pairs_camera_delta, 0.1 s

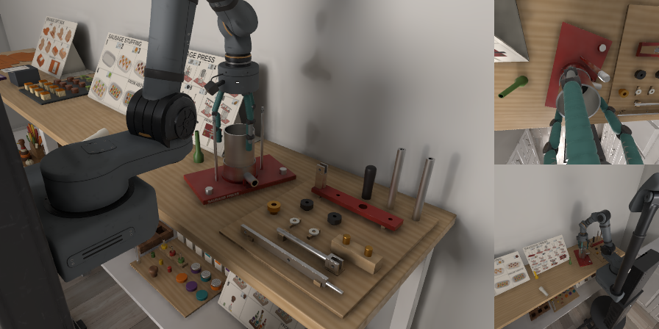R -21 -68 1017, 0 88 48, 100 2 -4, 94. Base. Camera 546, 0 -88 -47

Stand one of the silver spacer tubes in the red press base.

position x=-1 y=-2 z=-1 rotation rx=+0.1 ry=+0.0 rz=+0.0 grip=+1 | base forward=+0 left=+0 turn_left=+0.0
